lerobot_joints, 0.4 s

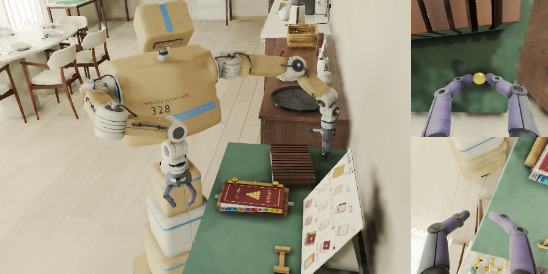R joints 96 7 -111 103 -69 1 118, 331 -102 136, 0 0 -100, 39 92 0, 36, tips 0 -27 146, 0 26 147. L joints 66 78 -123 53 -38 25 43, 194 705 16, 0 0 -100, -81 59 0, 23, tips 0 20 146, 0 -20 146. Torso joints 582. Base. Camera 1366 -468 1007, -79 37 -48, 45 89 -6
{"right_j1.pos": 95.8, "right_j2.pos": 7.4, "right_j3.pos": -110.9, "right_j4.pos": 103.0, "right_j5.pos": -69.2, "right_j6.pos": 0.8, "right_j7.pos": 117.9, "right_grip.pos": 29, "right_thumb_x.pos": 0.0, "right_thumb_y.pos": -26.6, "right_thumb_z.pos": 146.1, "right_index_x.pos": 0.0, "right_index_y.pos": 25.9, "right_index_z.pos": 146.6, "left_j1.pos": 66.4, "left_j2.pos": 77.5, "left_j3.pos": -122.7, "left_j4.pos": 52.9, "left_j5.pos": -37.7, "left_j6.pos": 25.3, "left_j7.pos": 43.4, "left_grip.pos": 18, "left_thumb_x.pos": 0.0, "left_thumb_y.pos": 19.6, "left_thumb_z.pos": 146.2, "left_index_x.pos": 0.0, "left_index_y.pos": -19.8, "left_index_z.pos": 146.5, "t1.pos": 582.0, "forward.pos": 0.0, "left.pos": 0.0, "turn_left.pos": 0.0}

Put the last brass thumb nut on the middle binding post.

{"right_j1.pos": 95.8, "right_j2.pos": 7.4, "right_j3.pos": -110.9, "right_j4.pos": 102.9, "right_j5.pos": -69.2, "right_j6.pos": 0.8, "right_j7.pos": 117.9, "right_grip.pos": 28, "right_thumb_x.pos": 0.0, "right_thumb_y.pos": -27.3, "right_thumb_z.pos": 146.1, "right_index_x.pos": 0.0, "right_index_y.pos": 26.7, "right_index_z.pos": 146.5, "left_j1.pos": 66.3, "left_j2.pos": 77.5, "left_j3.pos": -122.6, "left_j4.pos": 52.9, "left_j5.pos": -37.6, "left_j6.pos": 25.4, "left_j7.pos": 43.4, "left_grip.pos": 4, "left_thumb_x.pos": 0.0, "left_thumb_y.pos": 10.7, "left_thumb_z.pos": 143.6, "left_index_x.pos": 0.0, "left_index_y.pos": -8.1, "left_index_z.pos": 142.9, "t1.pos": 581.9, "forward.pos": 0.1, "left.pos": 0.0, "turn_left.pos": 0.0}
